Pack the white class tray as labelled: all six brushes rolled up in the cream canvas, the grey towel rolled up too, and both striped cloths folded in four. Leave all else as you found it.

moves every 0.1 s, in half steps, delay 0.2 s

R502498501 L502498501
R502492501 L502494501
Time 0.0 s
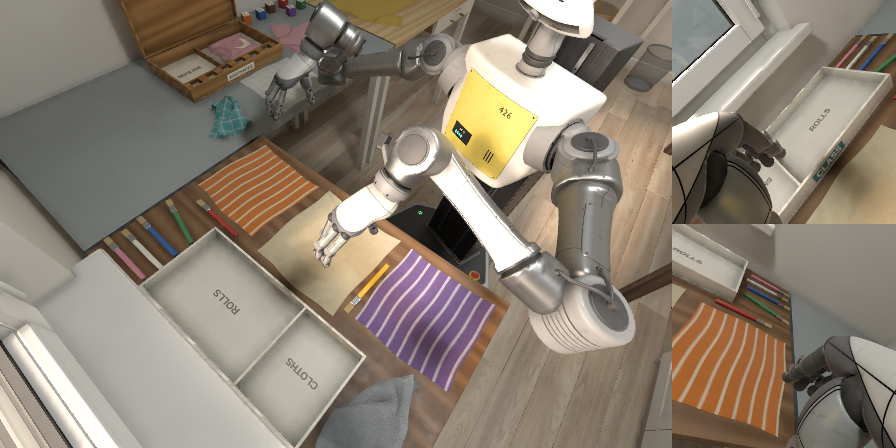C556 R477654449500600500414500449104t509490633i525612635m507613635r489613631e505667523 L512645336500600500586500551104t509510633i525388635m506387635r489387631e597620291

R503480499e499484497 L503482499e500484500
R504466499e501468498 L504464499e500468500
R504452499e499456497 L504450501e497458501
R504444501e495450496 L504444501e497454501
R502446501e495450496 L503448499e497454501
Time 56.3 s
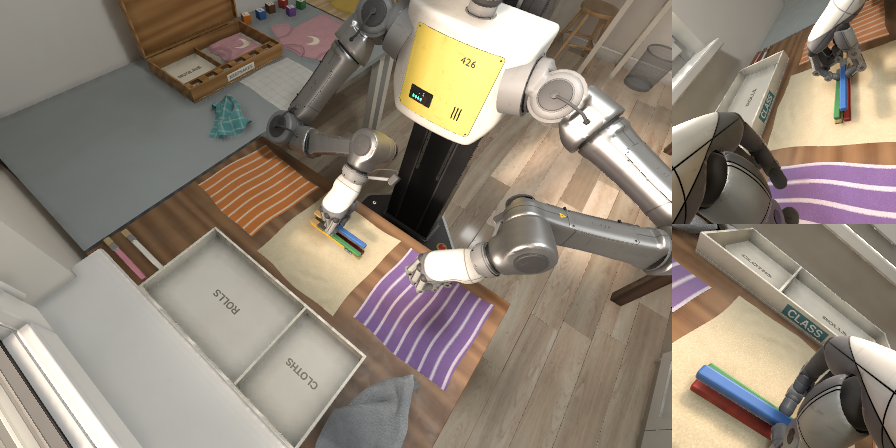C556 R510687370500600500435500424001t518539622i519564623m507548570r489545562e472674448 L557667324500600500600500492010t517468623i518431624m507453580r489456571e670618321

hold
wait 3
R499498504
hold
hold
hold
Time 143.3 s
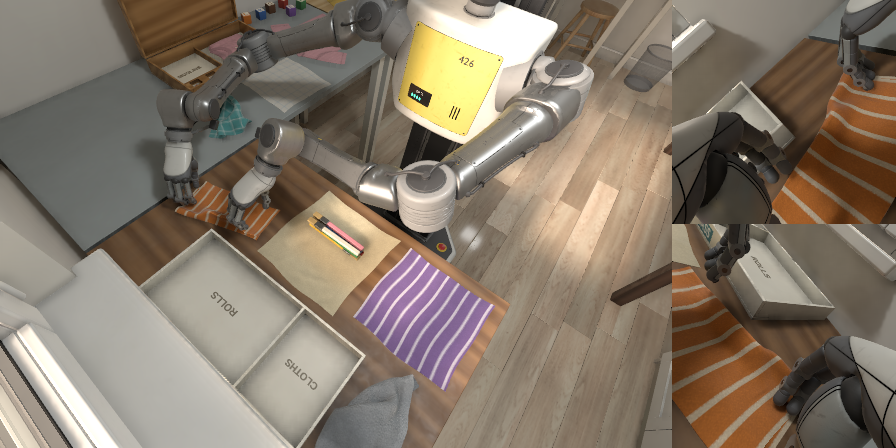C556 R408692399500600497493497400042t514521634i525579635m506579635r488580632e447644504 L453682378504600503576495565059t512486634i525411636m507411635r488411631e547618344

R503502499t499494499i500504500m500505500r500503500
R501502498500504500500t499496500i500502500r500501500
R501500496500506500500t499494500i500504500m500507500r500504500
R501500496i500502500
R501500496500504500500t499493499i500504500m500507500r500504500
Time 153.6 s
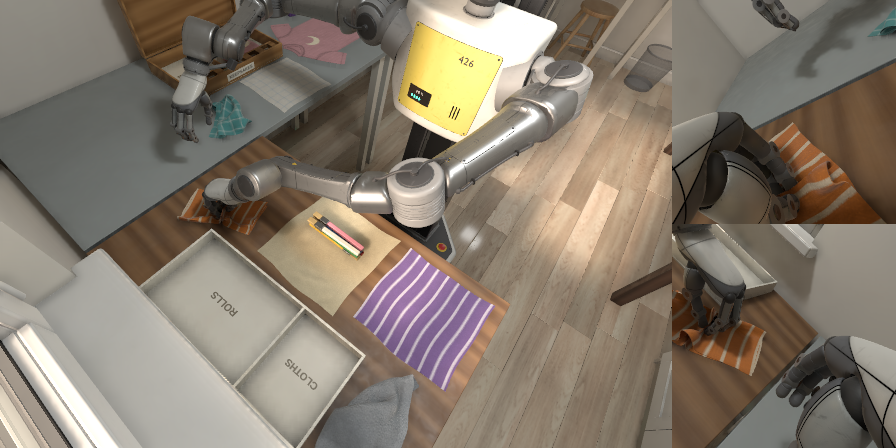C556 R412666436500600500458500409060t512513634i525589635m506589635r488589632e457620540 L434691386489599504593512467000t518453631i525438635m506436636r489441632e544622348

L504496501501500503500t498510503i501497500m500499500r500495500
L499494502t498512502i501494501m500496500r500495500
L497494501500500500500t499504501i500498501m500499500r500498500
L497496503t499507500i500495500m500495500r500495500
L497496503498500499500t500501500i500499500m500499500r500499500
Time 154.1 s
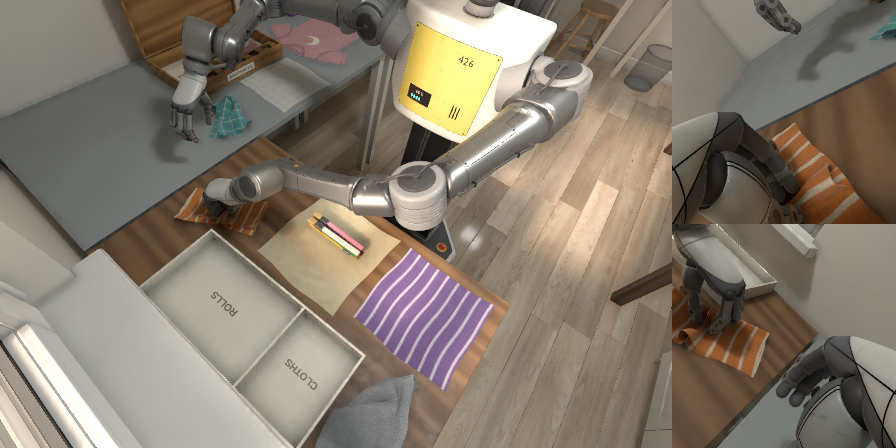C556 R412666436500600500458500409060t512513634i525589635m506589635r488589632e457620540 L433691386487599505593514467016t516466634i525433635m506434635r489433631e544622348

L497496503499500497500t500503500i500497500m500496500r500496500
L499496504t500501500i500499500m500499500r500499500
L499496504t499504500i500496500m500495500r500495500
L497496503498500499500t500501500i500499500m500499500r500499500
L497494503499500497500t500503500i500496500m500497500r500497500
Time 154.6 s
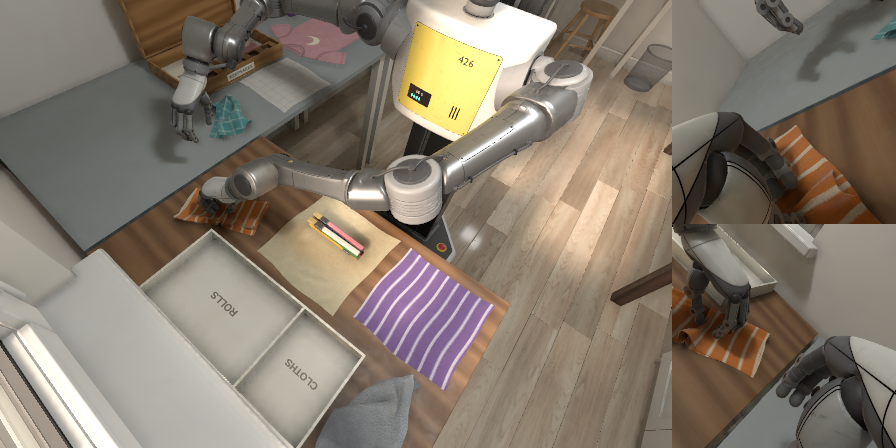C556 R412666436500600500458500409060t512513634i525589635m506589635r488589632e457620540 L431690387489599504593512466024t515470634i525430636m506430635r489429631e542621351

L497496503499500497500t499505500i500494500m500494500r500494500
L499496502497500495500t499507500i500493500m500493500r500493500
L502498501496500492500i500495500
L502500501497500491500e478486529
L502500501497500491500
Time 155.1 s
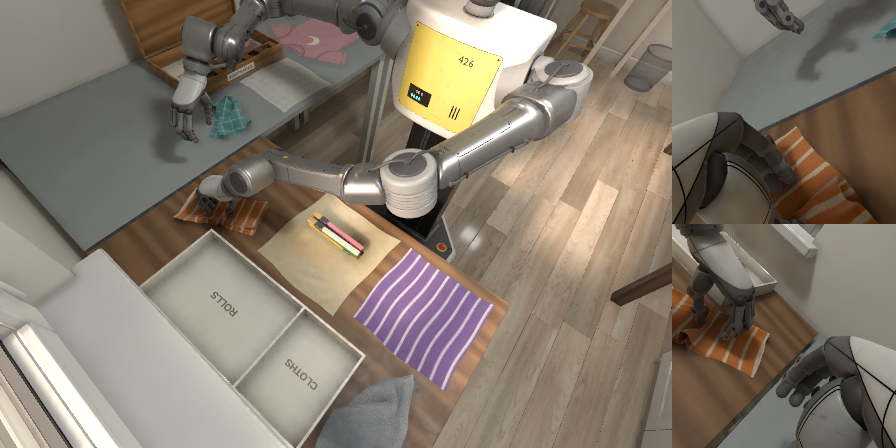C556 R412666436500600500458500409060t512513634i525589635m506589635r488589632e457620540 L430690387493600503594508466039t514477634i525422636m507422635r489421631e540619354

L503496503498500493500
hold
hold
hold
L503502499498494499500
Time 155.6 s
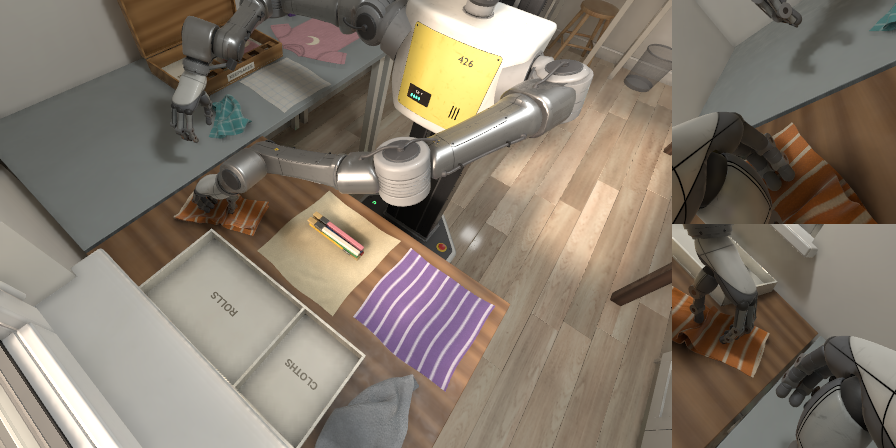C556 R412666436500600500458500409060t512513634i525589635m506589635r488589632e457620540 L430690388499600501594502466041t514478634i525420636m507421635r489420631e537617357

L503506499498490499500
L504506501498488499500
L504504501499490497500
L504504499501494498500
L504504499
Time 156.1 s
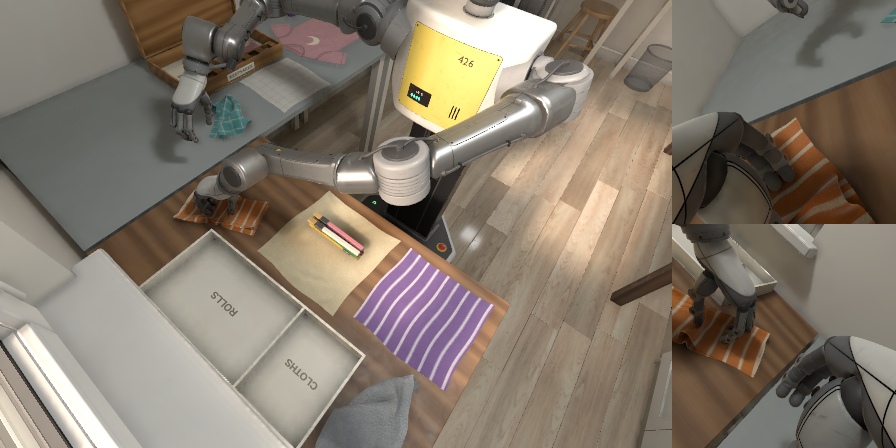C556 R412666436500600500458500409060t512513634i525589635m506589635r488589632e457620540 L430691387500600500596500473041t514478634i525421635m507421635r489420631e537617358

hold
Lt500500499
hold
Lt500498500i500502500m500501500r500502500
L507504498t500495500r500505500
L509504499t501487498i499507499m500503499r500505500
L511504497t502478494i499512497m500506498r500504500
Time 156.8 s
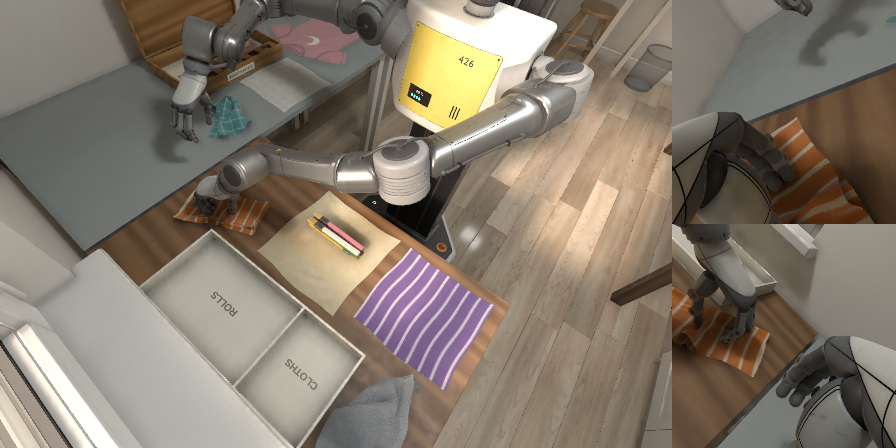C556 R412666436500600500458500409060t512513634i525589635m506589635r488589632e457620540 L430691387500600501597501474039t514477634i525421635m507421635r489422631e537617358

L511504497t502474492i499516496m500508498r500503500
L511502497t501481494i499512497m500507499r500503500
L511500499t500489497i499508499m500506500r500504500
L511500499t499494498i499506499m500506499r500505500
L509500499t499493498i499508498m500506499r500505500
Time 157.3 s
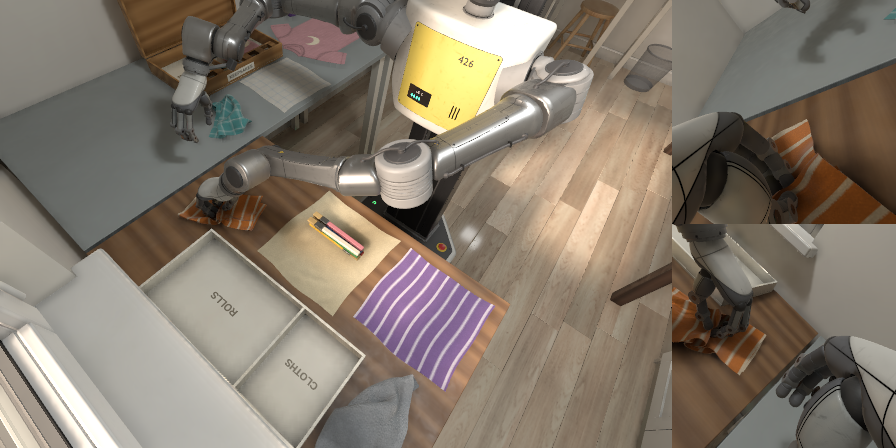C556 R412666436500600500458500409060t512513634i525589635m506589635r488589632e457620540 L432692386500600500597500474002t519451628i524436633m507430633r489428631e538617356

L509500497t499491497i499509498m500506499r500505500
L511500497t499491497
L511500499499500502500t500490496i499511497m499505499r500503500
L509502499t500489495i499512496m499506499r500503500
L509502497t500488495r500503500
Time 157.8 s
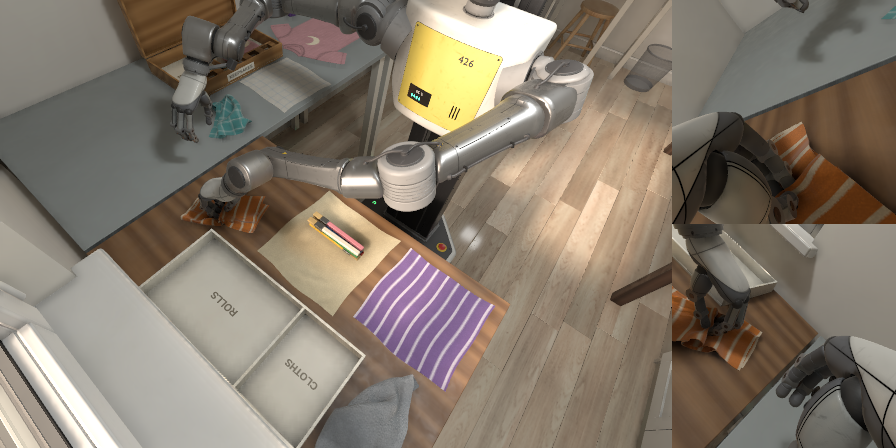C556 R412666436500600500458500409060t512513634i525589635m506589635r488589632e457620540 L433692386499600500597501474000t519451629i524436634m506435633r489435631e539617354

L511502499502500501500t500487495i499512496m500505499
L508502501t500487495i499513496r500502500
Lt500487494m500505498
Lt500487494m500506498r500502500
Lt501486494i498514495
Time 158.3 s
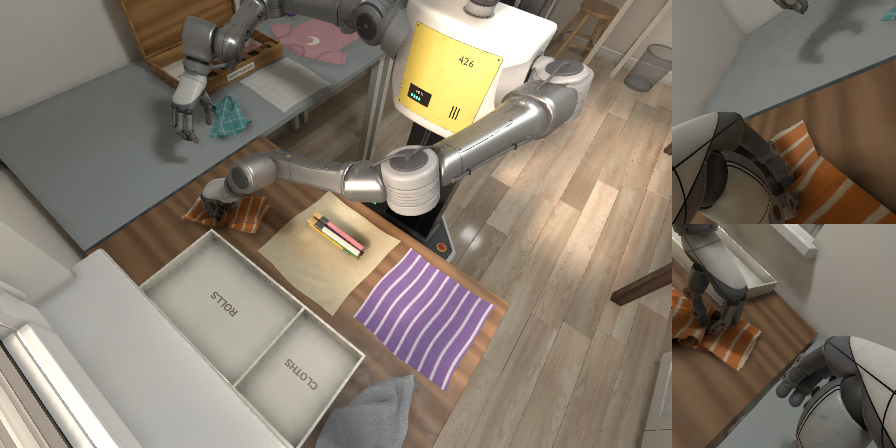C556 R412666436500600500458500409060t512513634i525589635m506589635r488589632e457620540 L434692385498600501597502475000t519451630i524437635m506438634r489440632e540617352

Lt501485494
Lt501485494i498515495m500506498r500501500
Lt501485493
Lt501484493i498516494r500502500
Lt501484493m500506498
Lt501483493
Lt501483492m500507497
Lt501483492i498517494r500501500
L504500501t501483492
L504496501t501483492
L506490502t501482492i497517493m500507497r500501500
L506484502t501482492
L504480501t501482492
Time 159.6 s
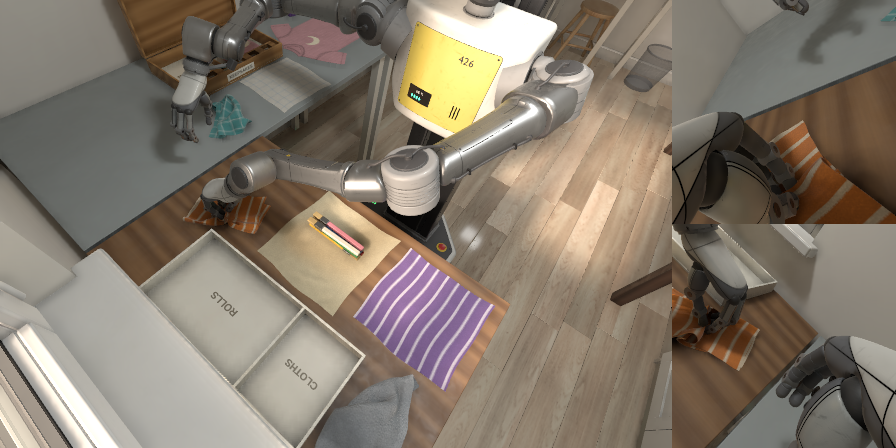C556 R412666436500600500458500409060t512513634i525589635m506589635r488589632e457620540 L434691386499600501597501475000t519451631i525438636m506440634r489443632e541616352

L504480501t501482491r500501500
L504478501t501482491m500507497
L504476501t501482491
L506474502t501482491
L505472504t501482491e497480501
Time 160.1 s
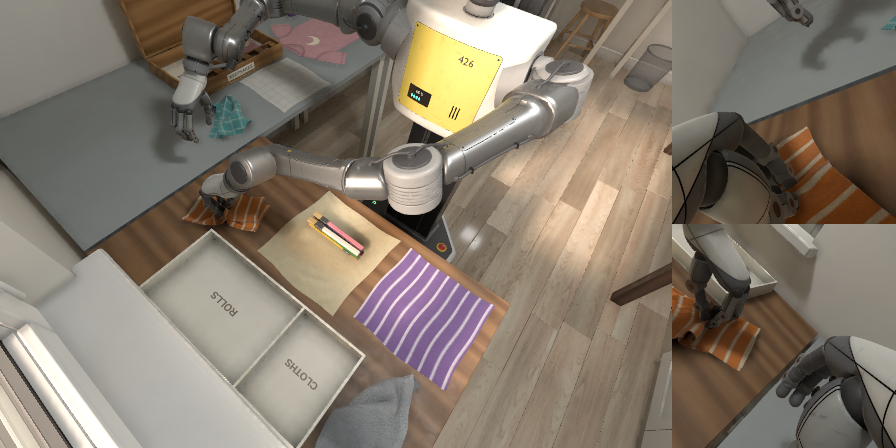C556 R412666436500600500458500409060t512513634i525589635m506589635r488589632e457620540 L434686386499600501597501474000t519451631i525437636m506440635r489444632e541613350

L506470502t501482491e495474503
L504468501498500499500t501482491e497478503
R504498501 L506468502499500497500t501482492
L505466504t501482492
L503470503t501482491
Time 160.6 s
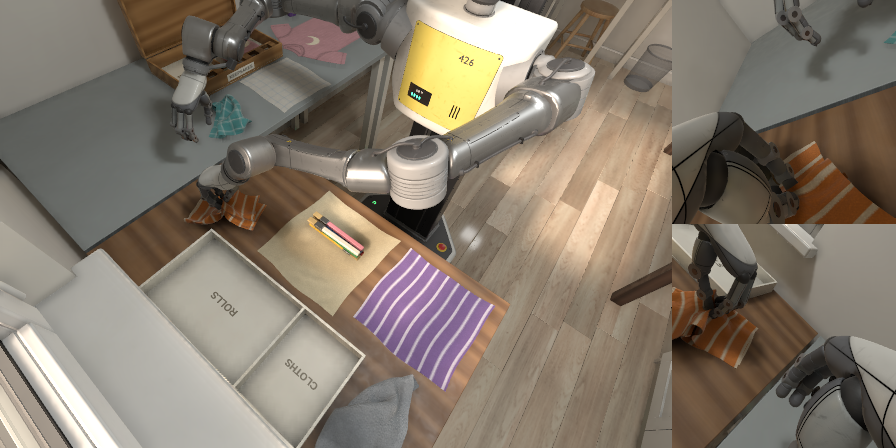C556 R412666436500600500458500409060t512513634i525589635m506589635r488589632e457620540 L435679386499600500597501474000t519451631i525437636m506440635r489444632e541607349

L504486501t501482491i497518493
Lt501482491
Lt501482491
L504498501t501481491
Lt501481491
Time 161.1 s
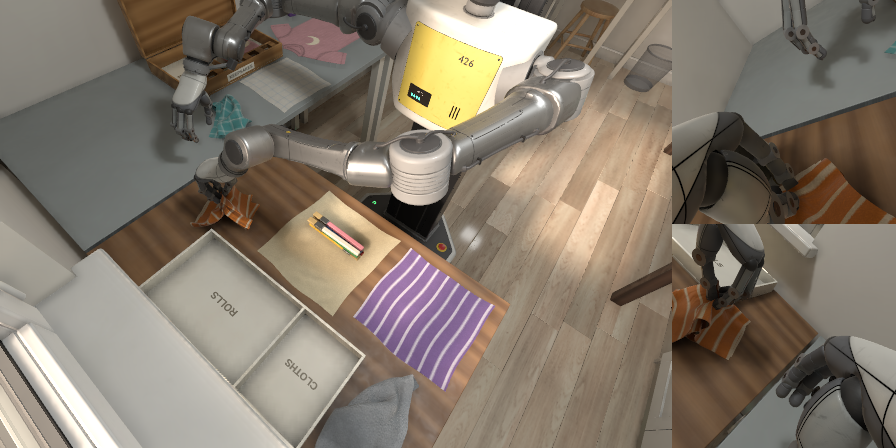C556 R412666436500600500458500409060t512513634i525589635m506589635r488589632e457620540 L435675387500600500597500474000t519451631i525437636m506440635r489444632e541605349

Lt501481491
L504494499t501481491
L506482500500498500500t501481491
L506474500500496500500t501481491
L506470500500496500500t501481491
L508470501500496500500t501481491
L508470501500496500500t501481491r500501500
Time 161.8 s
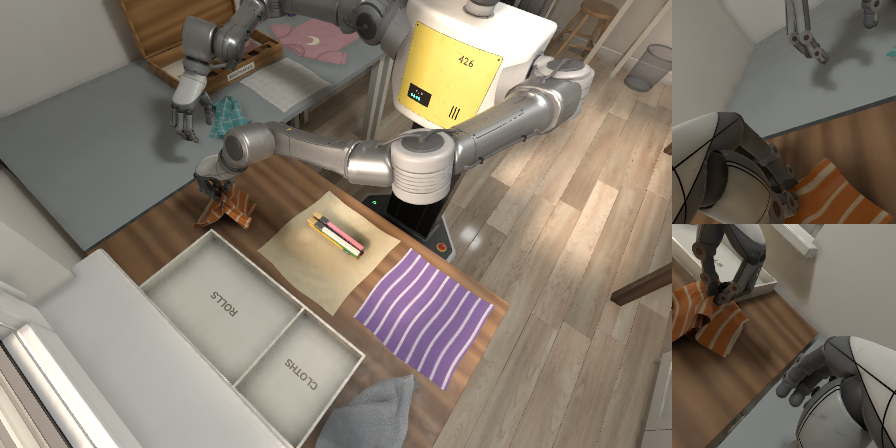C556 R412666436500600500458500409060t512513634i525589635m506589635r488589632e458620540 L435671386500600500597500476000t519451631i525437636m506440635r489444632e542602348

L508472501500496500500t501481491
L507472498500496500500t501481491
L507472498500496500500t501481491
L508470501500496500500t501481491e499478502
L508470501t501481491
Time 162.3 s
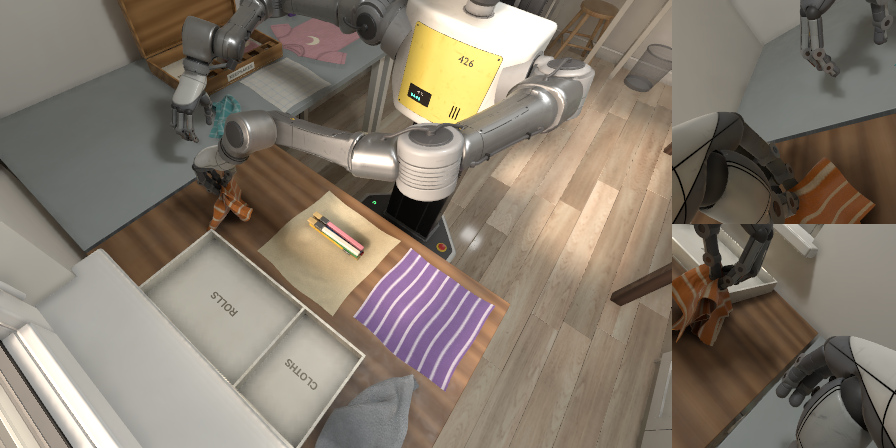C556 R412666436500600500458500409060t512513634i525589635m506589635r488589632e457620540 L437664386500600500598500480000t519451631i525437636m506440635r489445632e543598346

L506472500500496500500t501481491
L506476500t501481491
Lt501481491
Lt501481491
Lt501481491
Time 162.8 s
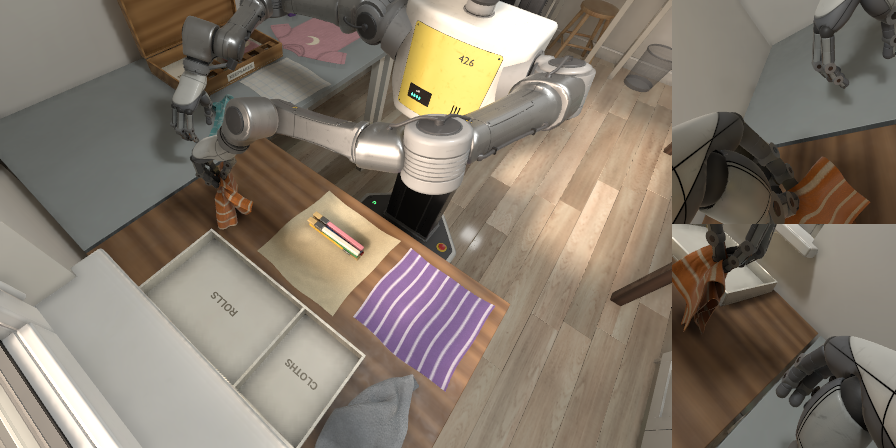C556 R412666436500600500458500409060t512513634i525589635m506589635r488589632e458620540 L438657386500600500599500483000t519451631i525437636m506440635r489445632e544593346

Lt501481491
Lt501481491
Lt501481491
Lt501481491
Lt501481491
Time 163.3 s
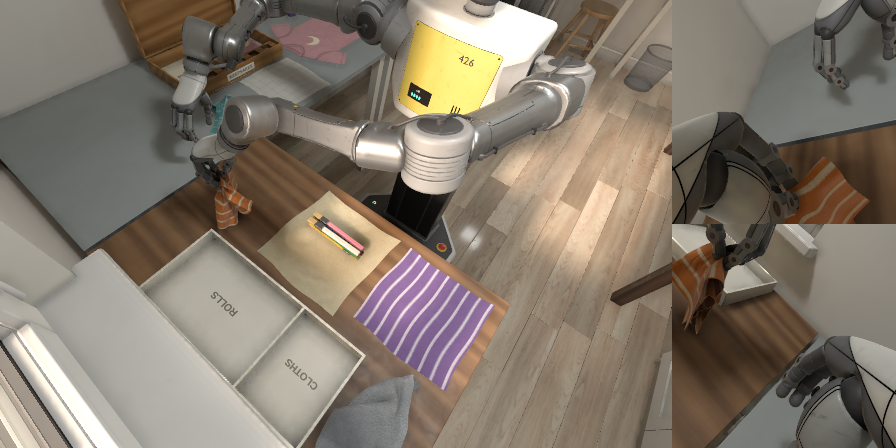C556 R412666436500600500458500409060t512513634i525589635m506589635r488589632e458620540 L438657386500600500599500483000t519451631i525437636m506440635r489445632e544593346

Lt501481491
Lt501481491
Lt501481491
Rt500498501i499502501m500498499 Lt501481491
Rt499493501i497509501m499484493r500490497 Lt501481491
Rt498487501i495513501m499468476r499466482 Lt501481491
Rt497484500i494518499m500463460r500458461 Lt501481491
Rt498487499i494511499m501476460r501469450 Lt501481491
Rt498491498i496508498m501491475r502488464 Lt501481491
Rm501498490 Lt501481491
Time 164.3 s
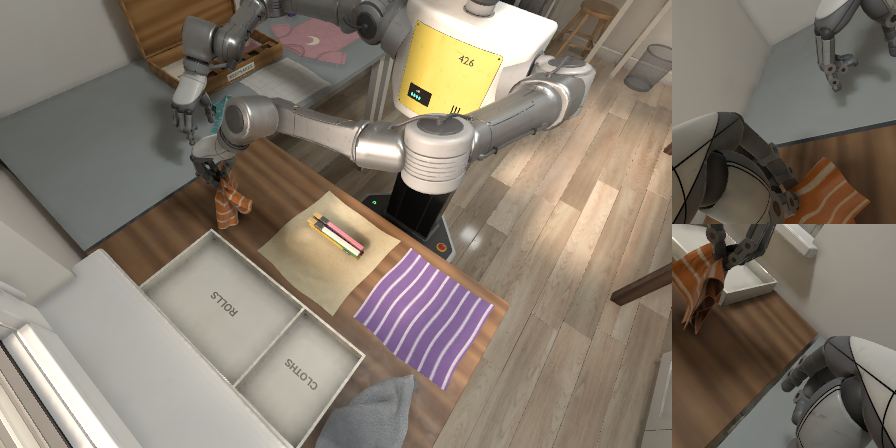C556 R412666436500600500458500409067t510496635i519608636m506551601r488548601e458620540 L438657386500600500599500483000t519451631i525437636m506440635r489445632e544593346

Rm500500494r501500494 Lt501481491
Rt500502500i500499500r500501496 L504496501t501481491
R511494506497508495500t500504501i500498501r500501497 L504492501t501481491
R519490512492516485500t500509502i500493502m500500497r500500497 L503486499t501481491
R524488516489522482500t500502500i500501500m500500499r500500499 L504482499t501481491
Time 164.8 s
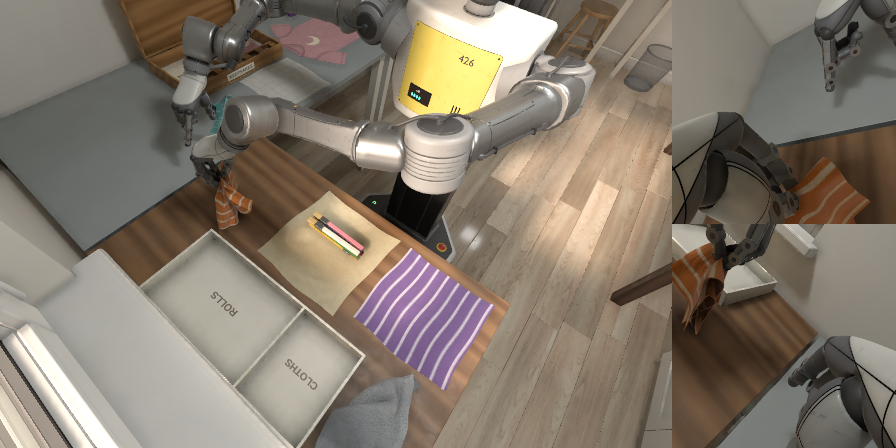C556 R412666436500600500458500409070t509492633i516609635m506547581r489543572e458620541 L438657386500600500599500483000t519451631i525437636m506440635r489445632e544593346

R524488516489524482500t501503500i500497500 L504480501t501481491
R524488512487522481500t500501499i500499499 L504482501t501481491
R523490507487522481500t501503499i500499499 L502484501t501481491
R523492505487522481500t501503500i500499499 L502484501t501481491m500508497
R523492505485522482500t501505500i500497498 L504484501t501481491
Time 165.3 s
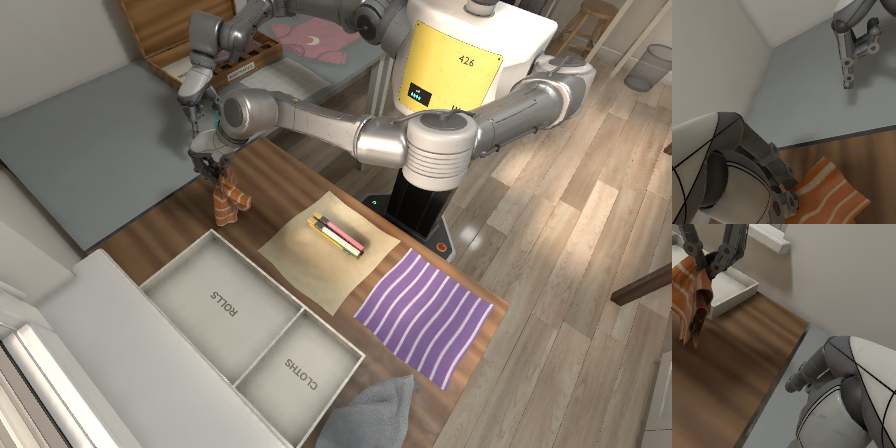C556 R419663439516598487440500420060t510498634i516602637m506547580r489543571e464624547 L438653386500600500599500483000t519451631i525437636m506440635r489445632e544590346

R524492504484522484500t501506500i500499498 L504484499t502481491
R523492501484524484500i500509498 L504484499t502481491
R521494499482524484500t501505500i500513498 L504486499t502481491
R522496497482522486500t501505500 L502488501t502481491i497519493
R521498494481522488500t501505500 L502488501t502481491
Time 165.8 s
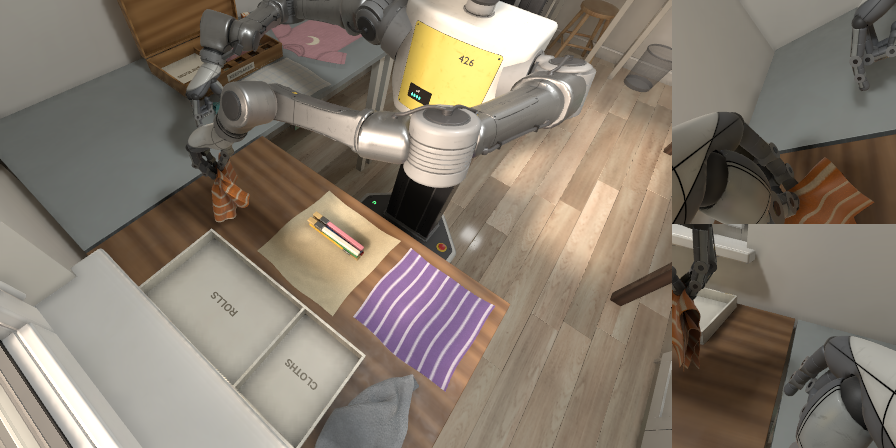C556 R425661439527591468424500435054t511506634i516605636m506547580r489543571e471633551 L438649386500600500599500483000t519451632i525437636m506440635r489445632e544589346

R521498492481522488500t501505500 L504488501t502480491
R520500492481522488500t501504500 L504488499t502480490i497519492r500501500
R521500488478522489500t501504500 L504488499t502479490
R521502486478522489500t501504501 L502488501t502479490m500508496
R520502483478522491500 L502488501t502479490
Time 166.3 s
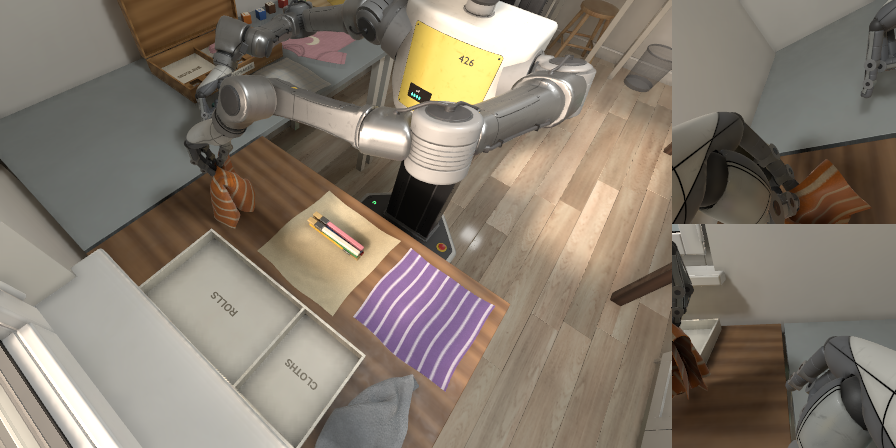C556 R429661437528580447412500453047t512513634i516606636m506547580r489543571e480647551 L438647386500600500599500483000t518451632i525438636m506440635r489445632e544587346

R519502479478524491500 L504490501t502479490
R521502475477524493500t501502500 L504492499t502479490m499508496
R521502473477522495500t501505500 L504492499t502479490
R520502471477522495500t500498499i500504499 L504490499t502479490e498490506
R519504466477522495500t500503499i500496501m500500499r500500499 L504490501t502479490
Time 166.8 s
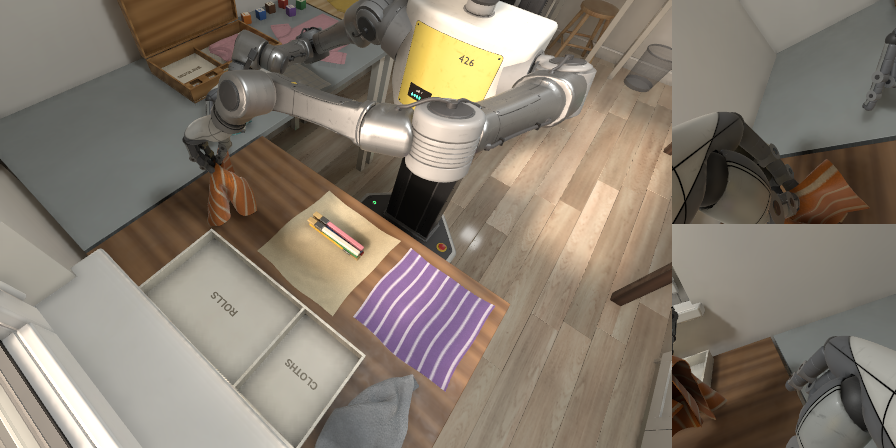C556 R434661430520564426404500473043t513517634i516606636m506547580r489543571e492668543 L438645386500600500599500483000t518451632i525438636m506441635r489446632e544586346

R520502464476522496500t500498500i500502500m500500501r500500501 L502492501t502479490
R519504462475522498500t501503500i500499499r500500501 L502492501t502479490
R499500502500500500500t501505500i500497499m500500501 L503502503t502479490
Rt501508500i500494499 L503500503t502479490
R501498503t501507500i500495498 Lt502479490
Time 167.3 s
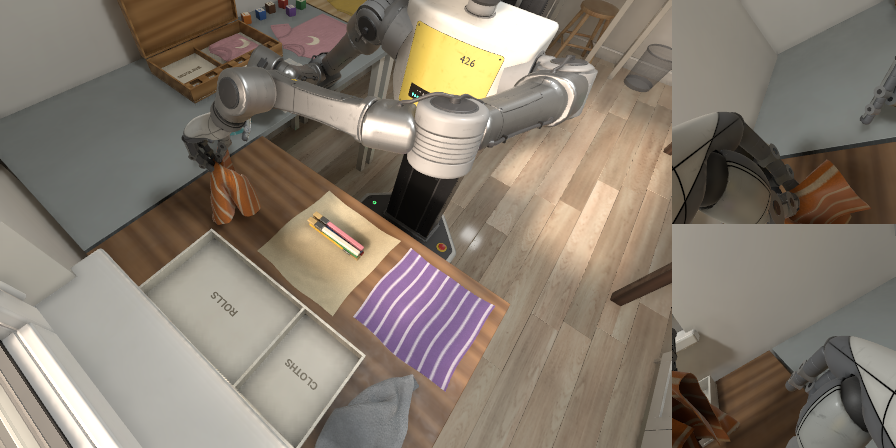C556 R436661425513554417401500484040t513519634i516604637m506547581r489543572e498678536 L438643386500600500599500483000t518451632i525438636m506441635r489446632e544584346

Rt501505500i500494499 Lt502479490
Rt500499500i500492500 Lt502479490
Rt500499500i500490500e494494504 Lt502479490
Ri500490500e490486511 Lt502479490
Ri500490500e487480515 Lt502479490
